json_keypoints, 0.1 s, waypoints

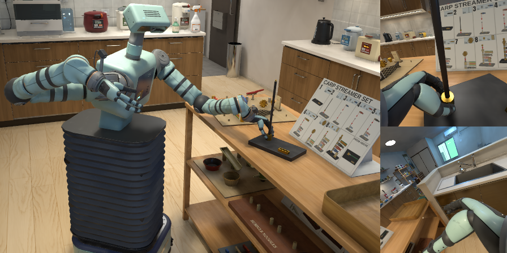R 296 -479 342, 72 57 -39, 53 -82 -21, 81, tips 13 -10 103, 18 89 104, 3 90 105. L 677 86 40, 54 -27 -80, -45 -89 1, 26, tips 12 -20 105, 20 -56 106, 5 -61 105. Base. Camera 747 -1523 732, -24 89 -39, 96 27 3
{"right": {"points": [209.1, -547.2, 389.4, 269.6, -438.0, 352.7, 322.6, -520.8, 331.5], "thumb": [12.6, -10.3, 103.3], "index": [17.8, 89.0, 104.3], "middle": [3.4, 89.6, 105.3]}, "left": {"points": [612.8, 118.3, 135.6, 666.8, 65.3, 39.8, 687.2, 106.0, 39.5], "thumb": [11.7, -20.4, 104.9], "index": [19.7, -56.4, 105.8], "middle": [5.5, -60.6, 105.3]}, "base": [0.0, 0.0, 0.000]}

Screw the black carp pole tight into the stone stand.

{"right": {"points": [209.0, -546.4, 389.6, 269.5, -437.2, 353.0, 322.6, -520.0, 331.9]}, "left": {"points": [613.3, 119.1, 134.4, 666.6, 68.2, 37.7, 685.2, 102.3, 37.8], "thumb": [12.8, -25.8, 103.9], "index": [19.8, -52.7, 104.9], "middle": [5.5, -58.7, 105.3]}, "base": [0.2, 0.2, 0.000]}
